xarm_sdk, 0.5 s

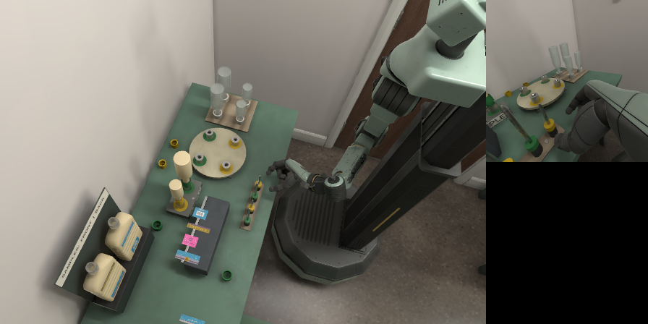R 362 140 64, 67 28 -69, 38 -92 0, 30, tips 20 22 149, 19 90 150, 8 52 90, -13 48 80. Base. Camera 375 775 1361, 7 -46 -88, -97 -25 5
arm.set_servo_cartesian([361.8, 140.5, 64.3, -179.6, -46.3, 22.2])
arm.set_gripper_position(222)
arm.move_thumb(19.5, 21.9, 148.5)
arm.move_index(19.4, 89.9, 149.8)
arm.move_middle(8.0, 52.3, 89.5)
arm.move_ring(-13.3, 48.1, 79.7)
base.move(0.0, 0.0, 0.0)

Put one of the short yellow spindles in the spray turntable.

arm.set_servo_cartesian([398.4, 155.0, 47.7, -179.9, -45.6, 22.4])
arm.set_gripper_position(149)
arm.move_thumb(19.7, 29.7, 148.5)
arm.move_index(19.6, 83.2, 149.8)
arm.move_middle(8.0, 52.3, 90.0)
arm.move_ring(-13.3, 48.0, 79.2)
base.move(0.1, 0.0, 0.0)
